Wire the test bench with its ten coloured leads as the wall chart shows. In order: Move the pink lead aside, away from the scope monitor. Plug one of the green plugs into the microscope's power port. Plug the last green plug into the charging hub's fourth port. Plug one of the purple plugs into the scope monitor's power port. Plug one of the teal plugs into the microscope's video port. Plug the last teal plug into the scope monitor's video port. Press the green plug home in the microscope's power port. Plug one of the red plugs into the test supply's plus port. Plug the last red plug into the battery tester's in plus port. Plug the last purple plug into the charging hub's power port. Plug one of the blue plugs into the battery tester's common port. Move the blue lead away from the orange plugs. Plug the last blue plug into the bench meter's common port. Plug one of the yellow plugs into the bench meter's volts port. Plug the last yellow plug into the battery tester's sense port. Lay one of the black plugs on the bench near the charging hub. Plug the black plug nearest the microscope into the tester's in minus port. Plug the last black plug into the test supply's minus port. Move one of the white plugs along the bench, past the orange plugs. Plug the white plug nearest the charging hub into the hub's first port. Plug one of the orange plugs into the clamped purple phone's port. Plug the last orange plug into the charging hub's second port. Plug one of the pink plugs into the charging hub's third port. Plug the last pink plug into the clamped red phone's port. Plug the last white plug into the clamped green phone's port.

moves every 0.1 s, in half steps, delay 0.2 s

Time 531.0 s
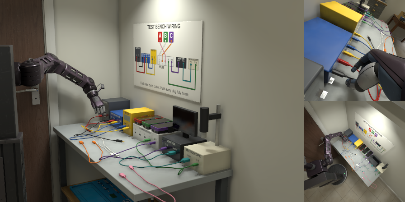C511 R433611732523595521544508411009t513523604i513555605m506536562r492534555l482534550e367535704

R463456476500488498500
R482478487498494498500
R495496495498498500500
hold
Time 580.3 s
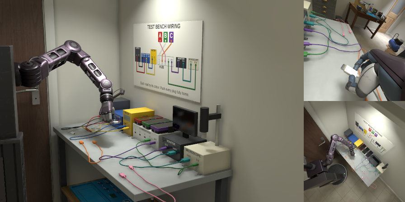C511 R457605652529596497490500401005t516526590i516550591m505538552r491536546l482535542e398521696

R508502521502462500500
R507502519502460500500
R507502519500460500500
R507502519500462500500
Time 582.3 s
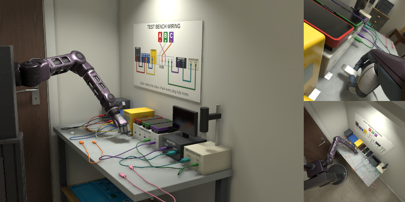C511 R472624669520597509553497415005t516527590i515550591m505538552r492536547l482535542e403534696

hold
hold
R505500503500498498500
R513500508502496498500
R515500508502496498500
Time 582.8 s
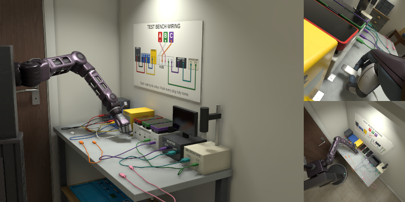C511 R473624669520598509553497415005t516527590i515550591m505538552r492536547l482535542e404534696

R511498504502496498500
R504498501502498498500
hold
Rt501510495i502490495m500500501
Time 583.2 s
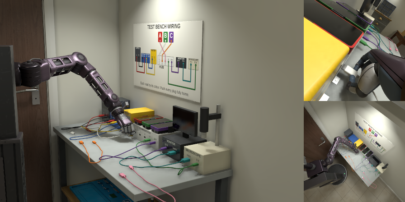C511 R475624671521597510555497416005t516527590i515550591m505538552r492536547l482535542e405535695

Rt501512493i502488493
Rt502514493i503487492
Rt503520488i502481486l500500501
Rt503522486i500479483
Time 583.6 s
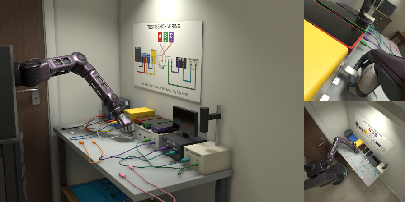C511 R476624671521597510555497417004t515527590i518550592m505538552r492536547l482535542e405535695

R500498502500502500500t504521488i504480486
R502500502500506500500t504521487
R505500503500510500500t504522486i505480485
R507500505500510500500
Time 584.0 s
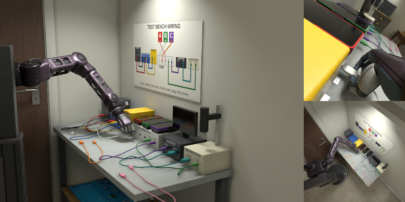C511 R476624671521597510555497417004t515527590i515550591m505538553r492536547l482535543e405535695

R507498505500508500500
hold
hold
hold
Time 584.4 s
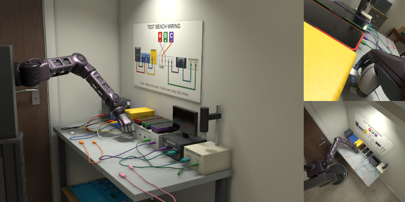C511 R476624672522597509549497413003t514528590i515550591m505538553r492536547l481535543e406537695

R505500503500506498500
R505500505500510498500
R507498505500508500500
R509498503502504500500
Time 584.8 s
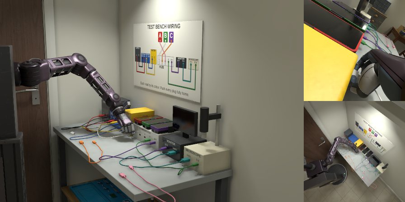C511 R477624672522597508547497412003t513528590i515550591m505538553r492536547l481535543e406537695

R507498503502502500500
R505500505500502500500
R507498505500504500500
hold
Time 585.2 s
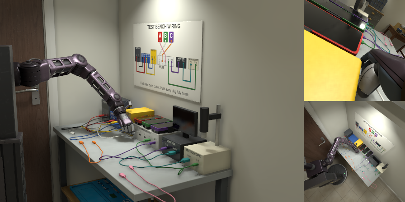C511 R477624672523597508543497410003t512528590i515550591m505538553r492536547l481535543e406538695

R507498505
R507500507
Rt508522485
R509500505
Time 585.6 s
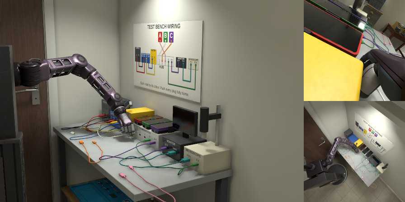C511 R477624672523597507541497409003t512528589i515550591m505538553r492536547l481535543e406538695

R509500507
hold
R509498507
hold
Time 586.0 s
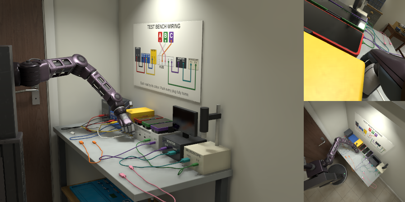C511 R477624672523597507541497409003t512528589i515550591m505538553r492536547l481535543e407538695

hold
R510500509
R512500508
R511498506
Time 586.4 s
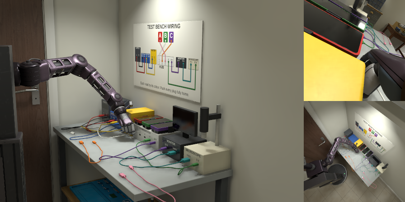C511 R477624672523597507541497409003t511528589i515550591m505538553r492536547l481535543e407538695

R509498503
R507498505
hold
hold
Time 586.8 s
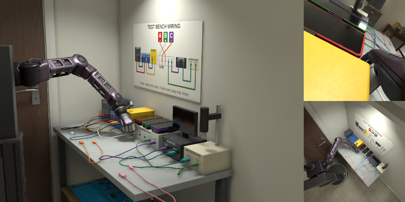C511 R478624672523597507541497409003t512528589i515550591m505538553r492536547l481535543e407538695

R502500502500488500500
R498500498500480500500t507518490i503484490
R498498498500484500500t502506497i501494497
Rt498499500i500501500
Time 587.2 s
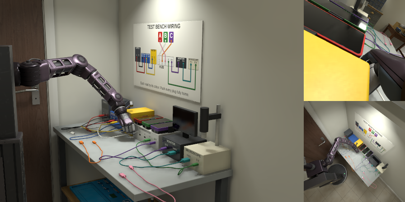C511 R478624672523597508544497410003t513528589i515550591m505538553r492536547l481535543e407538695

Rt498497500i499503500
R500500500t498495500i499504500
Rt500494501i499506500m500499504r500499503l501498502
Rt501496501m500498506l501498505
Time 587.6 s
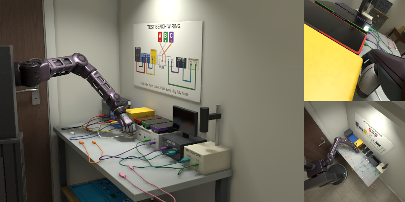C511 R478624672522597510550497413006t513526590i515552591m505538553r492536547l481535543e406537695

Rt502499500i500502500m500499506r500498506
R496496499m500500505r500499503l500500502
R495486497t501501500m500500504r500498503l500500501
R493476495r500499503l500500501
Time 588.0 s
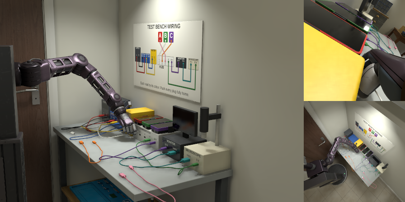C511 R478624672522597509550497413014t513521591i514557591m505536557r492535549l482533546e406537695

R486466490500498500500r500500502
R475458486l500500501
R464450480500496500500r500500501l500500501
R455446473500494500500r500500501l500500501
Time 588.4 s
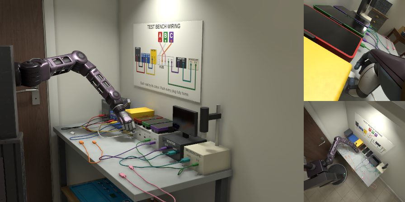C511 R477620672522597510550497414012t514521590i514557591m505536562r492533554l482533548e405533695

R450444470500492500500
R453450471500494500500l501500501
R470468481498496500500
R488488492
